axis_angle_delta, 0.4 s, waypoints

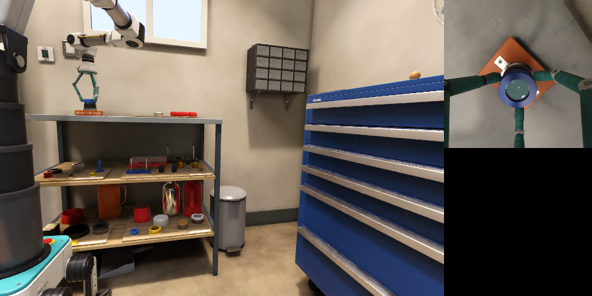R 633 -17 935, 0 0 -100, 41 -91 0, 58, tips 0 -36 199, 31 15 199, -30 20 200. Base. Camera -746 -520 849, 98 -18 -13, -18 -98 3

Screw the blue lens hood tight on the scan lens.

position: -0.4 -0.6 2.8; rotation: 0.22 -0.86 -0.46 3.3; gripper: 8.0; thumb: 0.0 -1.3 0.0; index: 1.2 1.0 0.0; middle: -1.1 0.5 0.0
base: 0.0 0.0 0.0
